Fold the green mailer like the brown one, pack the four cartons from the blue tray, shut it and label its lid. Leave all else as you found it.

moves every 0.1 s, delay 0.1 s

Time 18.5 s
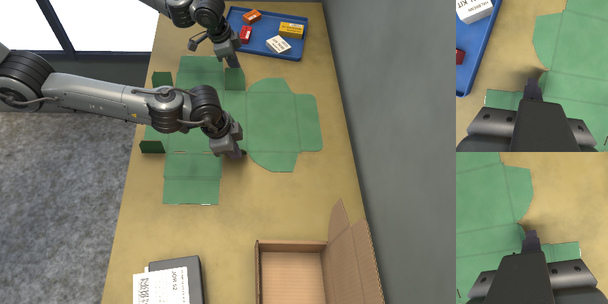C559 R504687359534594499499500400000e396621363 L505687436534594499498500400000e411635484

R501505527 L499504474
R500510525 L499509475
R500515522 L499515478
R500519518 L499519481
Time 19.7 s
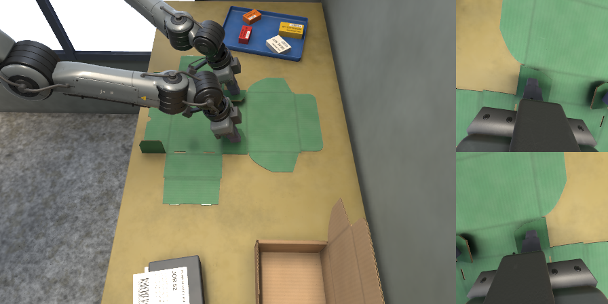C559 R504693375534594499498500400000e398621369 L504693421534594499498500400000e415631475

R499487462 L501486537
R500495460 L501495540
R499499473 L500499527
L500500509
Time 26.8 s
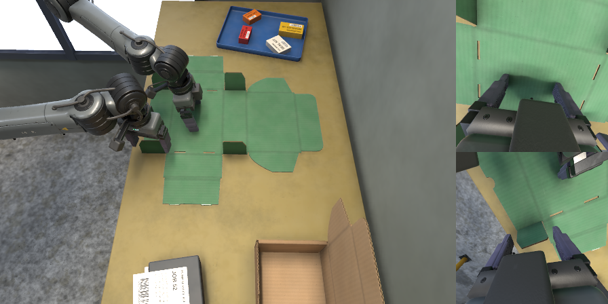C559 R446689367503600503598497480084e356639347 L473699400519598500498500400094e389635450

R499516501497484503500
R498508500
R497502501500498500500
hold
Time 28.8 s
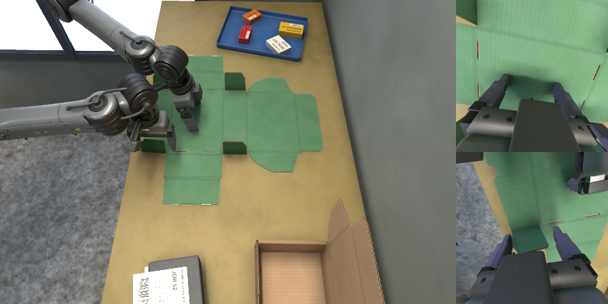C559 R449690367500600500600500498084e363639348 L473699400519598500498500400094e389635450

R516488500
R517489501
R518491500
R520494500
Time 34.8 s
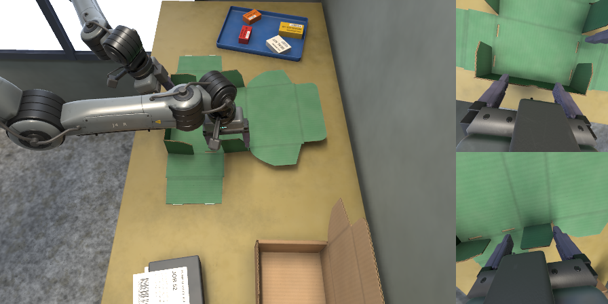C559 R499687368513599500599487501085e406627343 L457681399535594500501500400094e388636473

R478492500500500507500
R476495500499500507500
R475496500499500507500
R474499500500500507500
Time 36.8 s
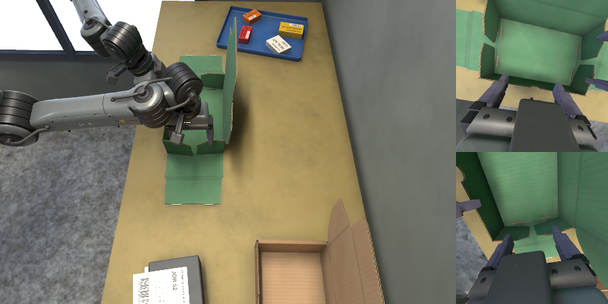C559 R475682367502600500600498501082e387635350 L457678401535594500500500400094e388636474

R494513500 L506493548500500500460
L508498553500500500460
L509500554500500500460
L509502553501500500460
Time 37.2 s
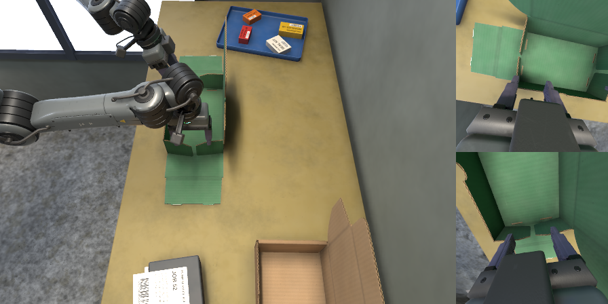C559 R475683367501600500600499501075e387635350 L461675422534594499500499400054e378637481

L510506553501500500460
L512511552500500500460
L513518550
L515523548
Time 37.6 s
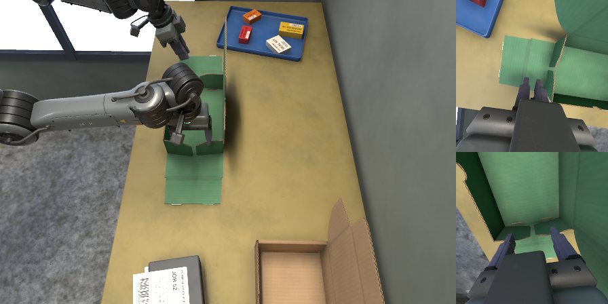C559 R475683367501600500600499501075e387635350 L466679445534594499500499400014e363639474

L515526547
L514526544
L512522537
L510516528
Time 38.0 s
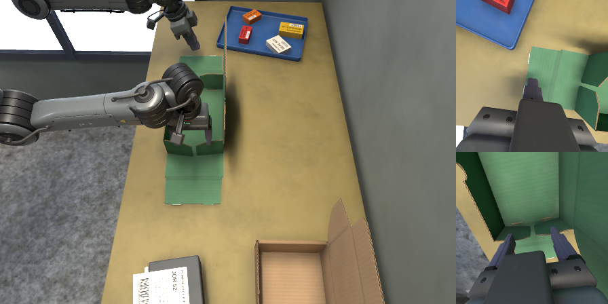C559 R475683367501600500600499501075e387635350 L473689465534594499500499400000e362639460

L505509515
hold
L498501500
hold
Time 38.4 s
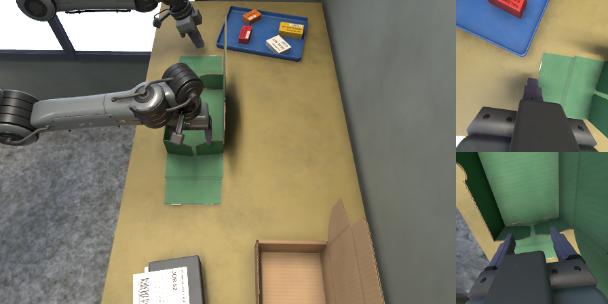C559 R475683367501600500600499501075e387635350 L475693470534594499500499400000e366639458

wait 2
L497501501
hold
L497501501
hold
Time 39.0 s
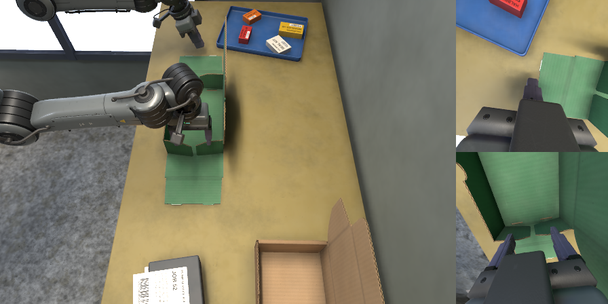C559 R475683367501600500600499501075e387635350 L475693471534594500500500400000e366639458

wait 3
Le498501513
Le497501521
Le499500520
L498501500500500500500e500500518
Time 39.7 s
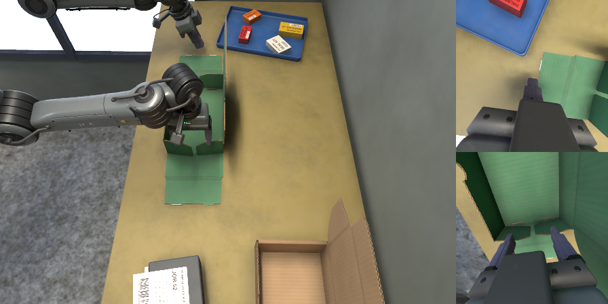C559 R475683367501600500600499501075e387635350 L475693471534594500500500400000e365640463

Le501499519
L498503501e502499518
L498508501e502499512
L498514499
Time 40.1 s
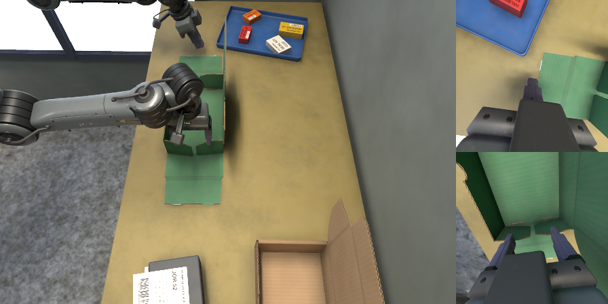C559 R475683367501600500600499501075e387635350 L475693471535594500500500400000e366639471

L498515498
L498513499
L498507499
L498503498
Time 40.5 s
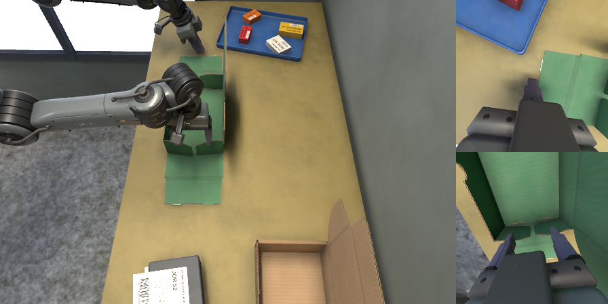C559 R475683367501600500600499501075e387635350 L475699470534594500500500400000e366639474

L498501495
L497500493
hold
L497498497
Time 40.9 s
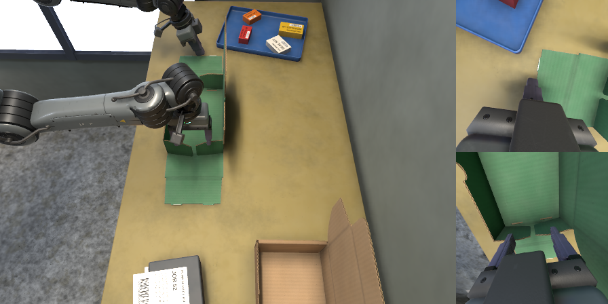C559 R475683367501600500600499501075e387635350 L475699468535594500501500400000e366639474

L498492496
L498486495
L498481491
L497479487
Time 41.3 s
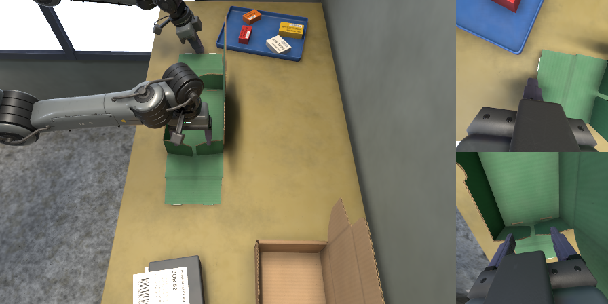C559 R475683367501600499600499501075e387635350 L475695468534594501500501400000e366639473

L498479481
L498482484
L498492506
L498505524
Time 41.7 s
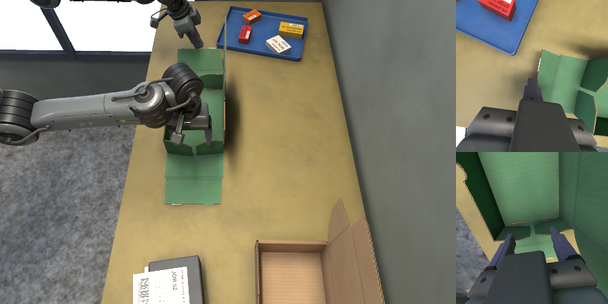C559 R475683367501600499600499501075e387635350 L475686463534594501500501400000e366639471

L498522523
L498532511
L497529502
L497520497
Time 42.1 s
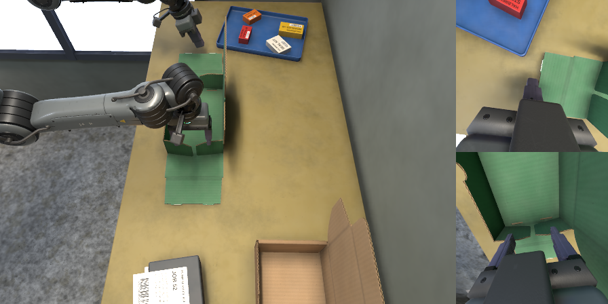C559 R475683367501600500600499501075e387635350 L475694471534594500500500400000e366639471

L497510494
L498504494
L498501497
L498498499
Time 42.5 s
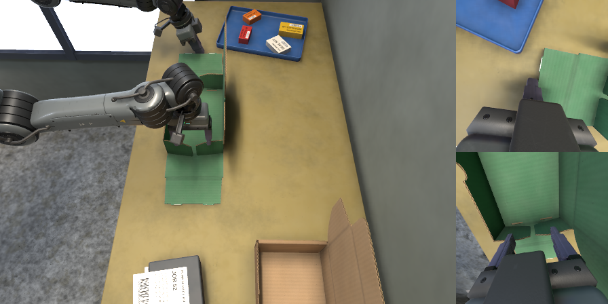C559 R475683367501600500600499501075e387635350 L475699468534594500500500400000e366639473

L498492498
L498487496
L498483492
L498481488499500500500
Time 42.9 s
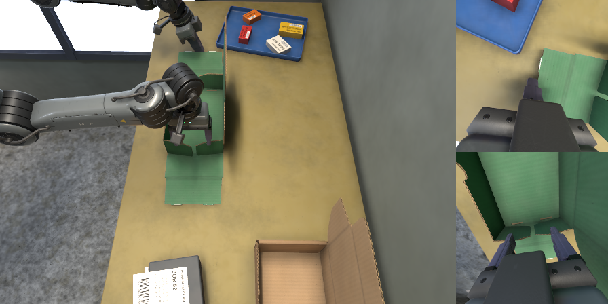C559 R475683367501600500600499501075e387635350 L475696467534594500500500400000e366639472

L498482481495500500500
L498486475492500500500
L498490473490500500500
L498493473491501500500
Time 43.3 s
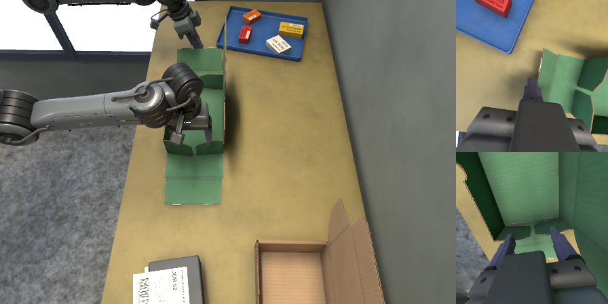C559 R475683367501600499600499501075e387635350 L475687461534594495501494400000e366639464

L498496474493501500500
L498500478495500500500
L498508486e500500501
L498516495e500501509
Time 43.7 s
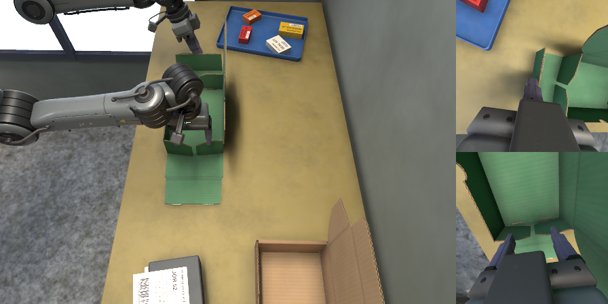C559 R475683367501600499600499501075e387635350 L475685450535593484500483401000e366639453

L497521502e500501509
L497517502e500501505
L497501498
L498486492
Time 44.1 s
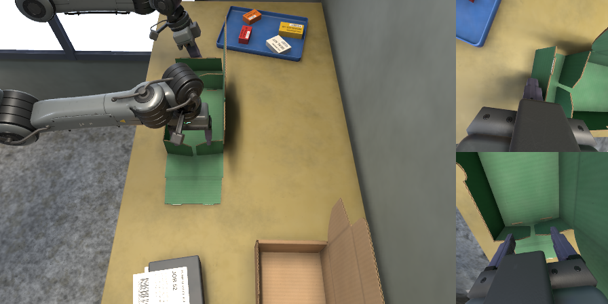C559 R475683367501600499600499501075e387635350 L475691450535592484500483401000e366639456

L498478485
L498478484
L498487490
hold
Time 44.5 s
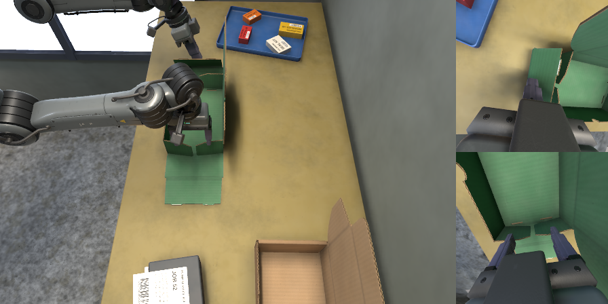C559 R475683367501600499600499502075e387635350 L475684445534593484500483401000e366639455

hold
L498495493499500500540
L498490486499500500540
L498492484500500500540
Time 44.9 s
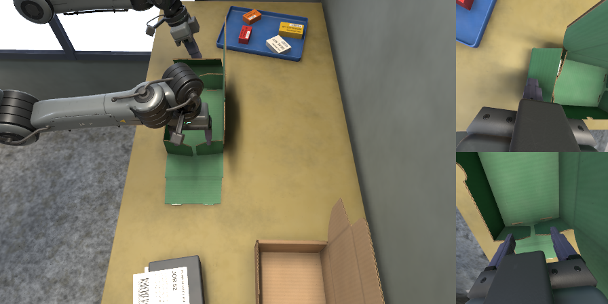C559 R475683367501600499600499502075e387635350 L475682443534592484500483401000e366639454

L498496486500500500540
L498499486500500500540
L498501484500500500537
L498502480
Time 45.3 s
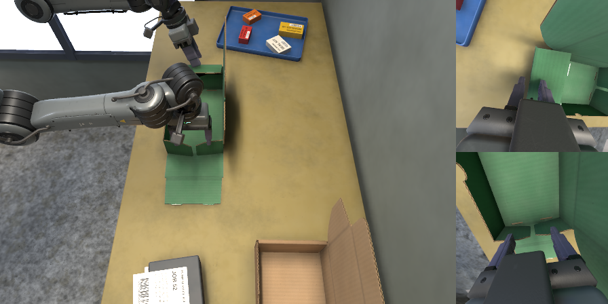C559 R475683367501600500600499502075e387635350 L475679436535592484500483401037e367639456

L498503478
L499506482499500501500
L500510487498500500500
L501513488499500498500
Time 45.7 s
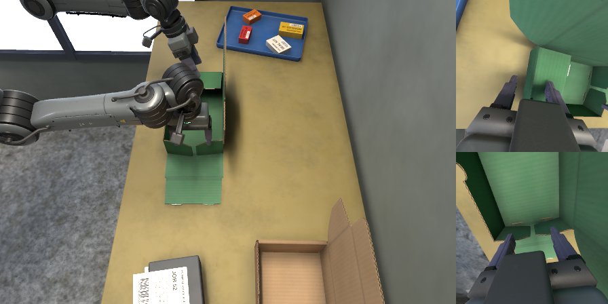C559 R475683367501600500600499502075e387635350 L475680428534592484500482402060e369639459

L502514488502499496500
L504514490504499493500
L504514492506499490500
L503515496507499488500
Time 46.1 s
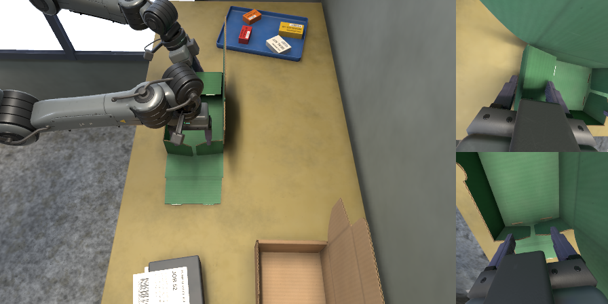C559 R475683367501600500600499502075e387635350 L477685422540590485500484401060e371639467

L503515499508499487500
L502515500508499487500
L502513502507499489500e523491519
L501509507504500494500
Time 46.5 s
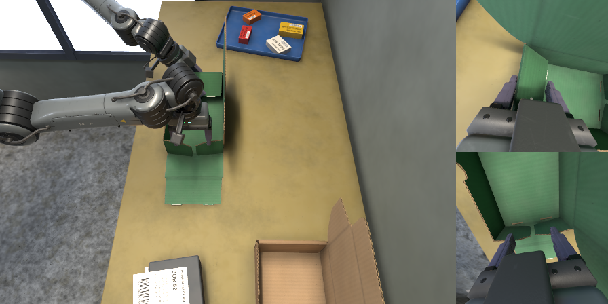C559 R475683367501600499600499502075e387635350 L479691421557582497500496400061e381636484

L500503512
L498501513
L498501515501499500500
L499500515
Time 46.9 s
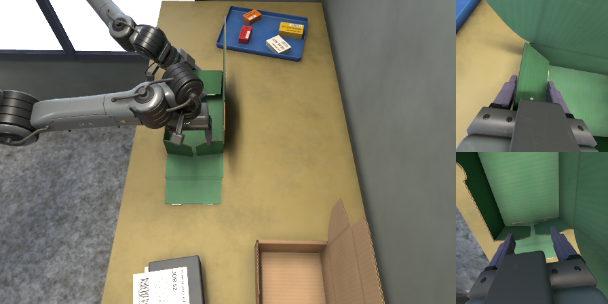C559 R475683367501600500600499502076e387635350 L479693423561579499499499400061e383634487

L500500511
hold
hold
L500500507500499500460
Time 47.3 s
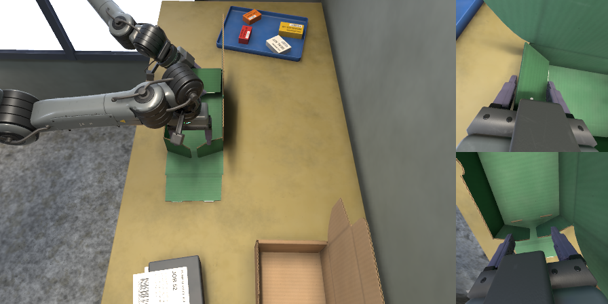C559 R474683367500600500600500501077e387635351 L479693426561579499499500400061e382634488

L500500508500499500460
L500500508500500500460
hold
L501500509501499499460
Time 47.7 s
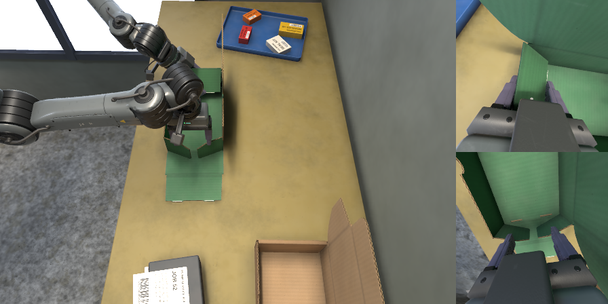C559 R474683367500600500600500501077e387635351 L479693426561579499499499400054e382634488

L499500503500500499460
R496511501500500500500 L499500497499500499490
R496511501 L499500496500500499490
L498500495500501500490
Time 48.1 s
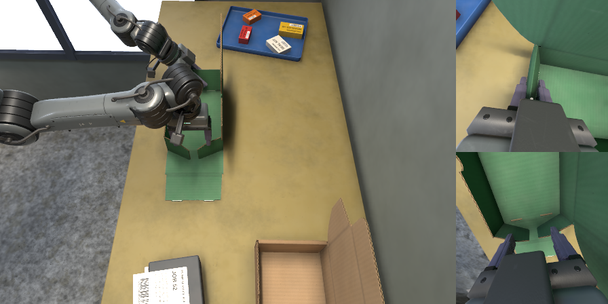C559 R474683367500600499600500501075e387635350 L480693429562579500501500400019e381634489

L497501492500501500493
L497501491500500500493
L498500494500500500490
L497500492500501500492
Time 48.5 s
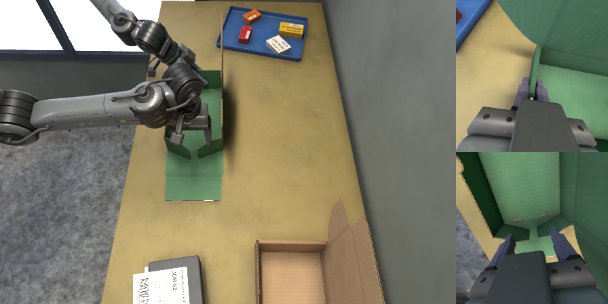C559 R474683367500600499600500501075e387635350 L480693430562579500501500400014e381634490

L497501491500501500493
L497501491500501500493
L497501491500501500493
L497500492500500500492
